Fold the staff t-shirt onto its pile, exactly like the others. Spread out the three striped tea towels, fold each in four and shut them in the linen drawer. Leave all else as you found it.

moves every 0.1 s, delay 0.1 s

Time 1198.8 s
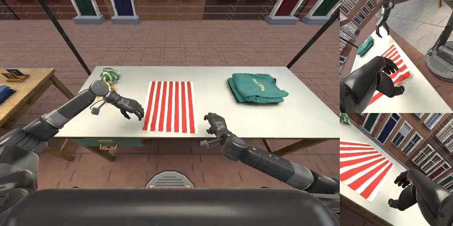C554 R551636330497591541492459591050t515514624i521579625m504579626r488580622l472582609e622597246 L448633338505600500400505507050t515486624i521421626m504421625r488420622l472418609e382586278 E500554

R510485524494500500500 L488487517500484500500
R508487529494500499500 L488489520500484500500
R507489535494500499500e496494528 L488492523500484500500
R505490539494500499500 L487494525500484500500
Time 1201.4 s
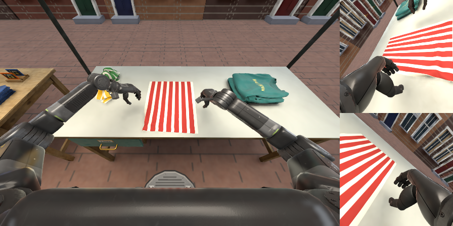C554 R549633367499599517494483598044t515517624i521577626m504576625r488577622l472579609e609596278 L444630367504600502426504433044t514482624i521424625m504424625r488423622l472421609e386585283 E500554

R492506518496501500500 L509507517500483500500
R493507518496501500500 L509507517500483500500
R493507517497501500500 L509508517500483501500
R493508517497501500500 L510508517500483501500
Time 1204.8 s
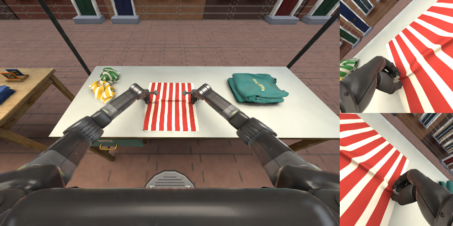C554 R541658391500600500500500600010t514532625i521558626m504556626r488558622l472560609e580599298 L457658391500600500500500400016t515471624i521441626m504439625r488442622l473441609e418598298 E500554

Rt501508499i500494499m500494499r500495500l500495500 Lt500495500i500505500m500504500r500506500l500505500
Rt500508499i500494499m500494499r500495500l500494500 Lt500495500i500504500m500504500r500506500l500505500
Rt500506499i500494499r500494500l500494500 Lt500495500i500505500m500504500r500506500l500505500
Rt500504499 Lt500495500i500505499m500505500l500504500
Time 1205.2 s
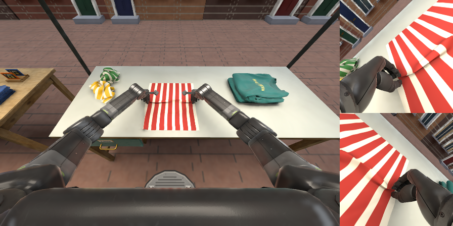C554 R541658391500600500500500600000t515537626i521553626m503550626r488551622l472553609e580599298 L457658391500600500500500400006t515466624i521447626m504444625r488449622l472447609e418598298 E500554

Rt501510497i499496498m501496498 Lt500494500i500506499m500505500
Rt502523492i499491496m501493497 Lt500493499m500505500
Rt504533485i498485493m501490495 Lt500498499m500505500
Rt504536483i498482492m501489494 Lt500490497i499506498m500502499
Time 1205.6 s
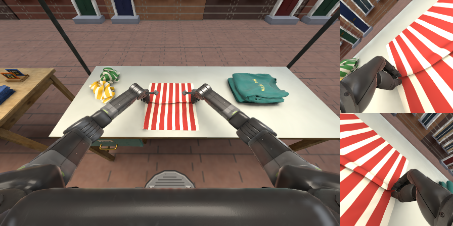C554 R541658391500600500500500600000t515537626i521551626m503550626r488547622l472549609e580599298 L457658391500600500500500400000t515464625i522450626m504449625r488453622l472451609e418598298 E500554

Lt502478492i498511495m501504497
Lt503467486i498517493m501506496
Lt504465484i498519491m501507496
R501502498
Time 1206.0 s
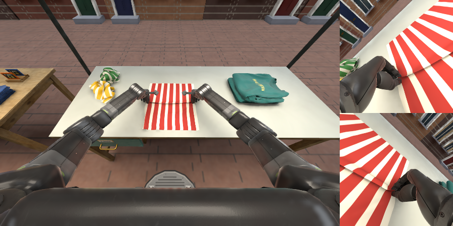C554 R541658391500600501500499600000t514539625i521552626m502549626r488547622l472549609e580599298 L457658391500600500500500400000t515462625i520449626m504451625r488453622l472451609e418598298 E500554

hold
hold
R501494498 L500493500501500500500
R501486499501501500500 L500484500502500500500
R501476501503501500500 L500475501503500500500
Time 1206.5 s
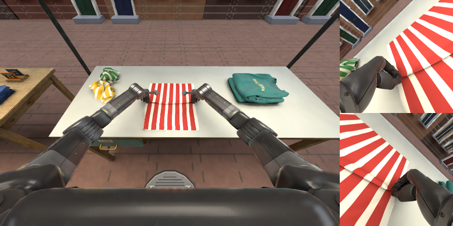C554 R541656390500600501500499600000t514540625i521552626m502549626r488547622l472549609e581599297 L457656390500600501500501400000t515461625i520449626m505451625r488453622l472451609e417598297 E500554

R500470501504500500500 L500469501504500500500
R500467502505500500500 L500468502505500500500
R500468503505500500500 L499468503505500500500e491490502
R500469504505500500500 L500469504506500500500e492490503
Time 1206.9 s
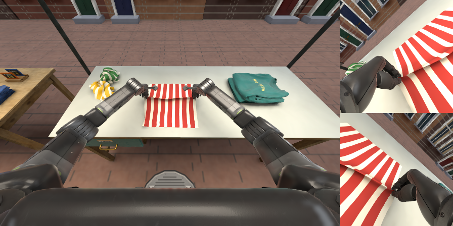C554 R541645391500600507500493600000t514540625i521552626m502549626r488547622l472549609e584598297 L457645392500600506500506400000t515461625i520449626m505451625r488453622l472451609e414596297 E500554

R500469506506500500500 L500469506506500500500
R500469506506500500500e506490504 L500470507506500500500
R500469507506500500500 L500468508506500500500
R501470508506500500500 L500469507506500500500
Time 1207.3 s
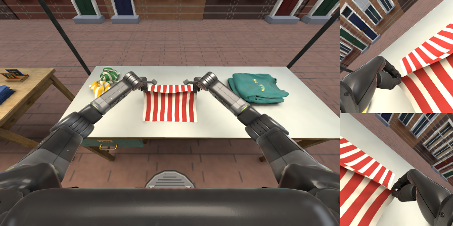C554 R541631395500599516500484599000t514540625i521552626m502549626r488547622l472549609e587593298 L457631395500599516500516401000t515461625i520449626m505451625r488453622l472451609e410592299 E500554

R500471508506500500500 L500471507506500500500
R500470508507500500500 L500471508506500500500
R500471508507500500500 L500471509507500500500
R500471510507500500500 L500471510507500500500
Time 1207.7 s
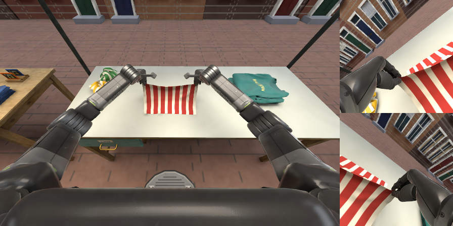C554 R541619399500597525500475597000t514540625i521552626m502549626r488547622l472549609e587591300 L457619399500597525500525403000t515461625i520448626m505451625r488453622l472451609e410589300 E500554

R500471510507500500500 L500471510507500500500
R500471511507500500500 L501471510507500500500
R500471511508500500500 L501472510507500500500
R500472511507500500500 L500471511508500500500e501489507
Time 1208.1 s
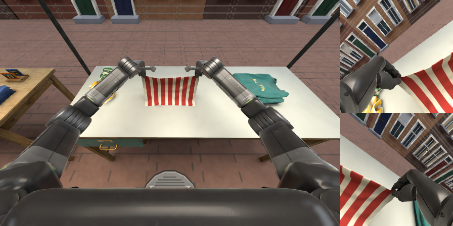C554 R541607404500594535500465594000t514540625i521552626m502549626r488547622l472549609e587588302 L457608404500594534500534406000t515461625i520448626m505451625r488453622l472451609e410586302 E500554

R500472511507500500500e499489507 L500471511508500500500
R500471511507500500500 L499471511507500500500
R500473510507500499500 L500473511506500500500
R500478509506500500500 L500477510506500500500
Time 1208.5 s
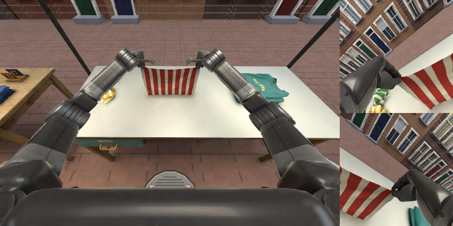C554 R541596410500590544500456590000t514540625i521552626m502549626r488547622l472549609e586583304 L457596410500590544500544410000t515461625i520448626m505451625r488453622l472451609e411581305 E500554

R500484506504500500500 L500484506504500500500
R500491503502500500500 L500491502
L500496500501500500500
hold
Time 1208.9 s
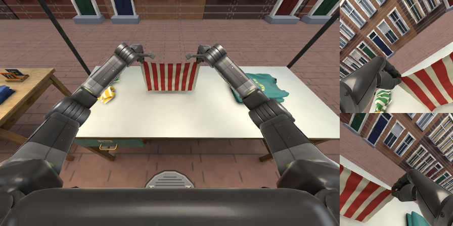C554 R541592412500588547500453588000t514540625i521552626m502549626r488547622l472549609e585582305 L457592412500588547500547412000t515461625i520448626m505451625r488453622l472451609e412580305 E500554

hold
hold
hold
R500498498
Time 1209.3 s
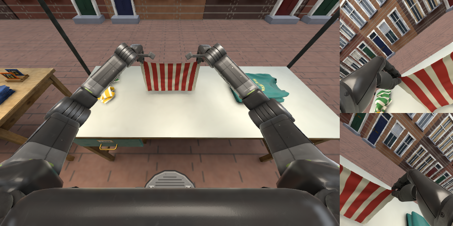C554 R541592412500588547500453588000t514540625i521552626m502549626r488547622l472549609e585582305 L457592412500588547500547412000t515461625i520448626m505451625r488453622l472451609e412580305 E500554

L500498498
hold
hold
hold
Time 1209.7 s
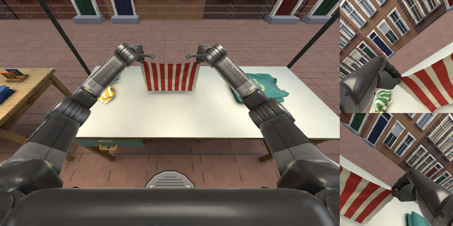C554 R541592412500588547500453588000t514540625i521552626m502549626r488547622l472549609e585582305 L457591412500588547500547412000t515461625i520448626m505451625r488453622l472451609e412580305 E500554

hold
hold
hold
hold
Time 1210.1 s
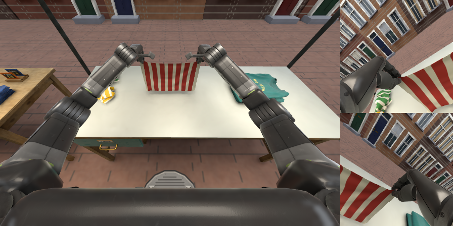C554 R541592412500588547500453588000t514540625i521552626m502549626r488547622l472549609e585582305 L457592412500588547500547412000t515461625i520448626m505451625r488453622l472451609e412580305 E500554

hold
hold
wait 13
R500499498 L500500498
R500505498 L500506498
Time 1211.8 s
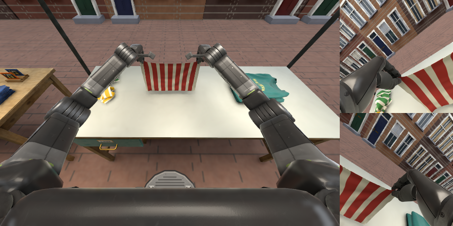C554 R541592412500588547500453588000t514540625i521552626m502549626r488547622l472549609e585582305 L457592412500588547500547412000t515461625i520448626m505451625r488453622l472451609e412580305 E500554

R501513497501500500500 L499513497501500500500
R501520496 L499519496
R501523494502500500500 L499523493502500500500
R500523490502500500500 L500523490
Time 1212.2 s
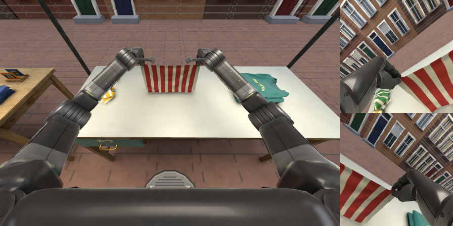C554 R541598411500588548500452588000t514540625i521552626m502549626r488547622l472549609e586587303 L457598411500588548500548412000t515461625i520448626m505451625r488453622l472451609e411585303 E500554

R500522486502500500500 L500522486502500500500
R500519482502500500500 L500519482
R500519479502500500500e510514485 L499519479502500500500e489514485
R500518477 L500519478
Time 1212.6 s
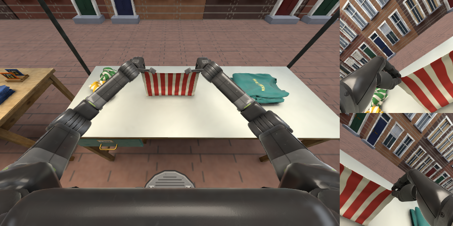C554 R541607406500587550500450587000t514540625i521552626m502549626r488547622l472549609e588592298 L457606406500587550500550413000t515461625i520448626m505451625r488453622l472451609e409590299 E500554

R500518477501500500500 L500519477501500500500
R500518478501500500500 L500518478501500500500
R500518479501500500500 L499518479501500500500
R500517479501500500500 L500517479501500500500
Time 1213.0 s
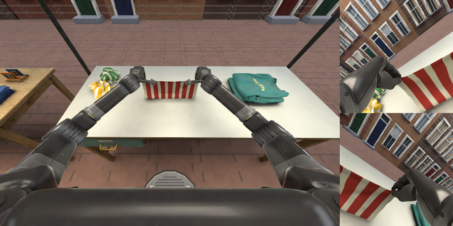C554 R541614397500586552500448586000t514540625i521552626m502549626r488547622l472549609e592598292 L457614398500586552500552414000t515461625i520448626m505451625r488453622l472451609e405596292 E500554

R500517478501500500500 L500517478501500500500
R500517477501500500500 L500517477501500500500
R500516477501500500500 L500517477501500500500
R500516478501500500500e507508483 L500516477e492508484
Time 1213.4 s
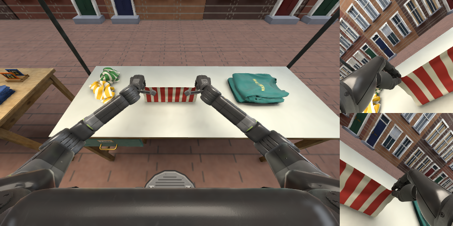C554 R541622389500585553500447585000t514540625i521552626m502549626r488547622l472549609e595603284 L457622389500585553500553415000t515461625i520448626m505451625r488453622l472451609e402602285 E500554

R500516478501500500500e507507484 L499515478501500500500
R500516478501500500500 L499516478501500500500
R499516477501500500500 L500517477501500500500
R500516477 L500515477501500500500
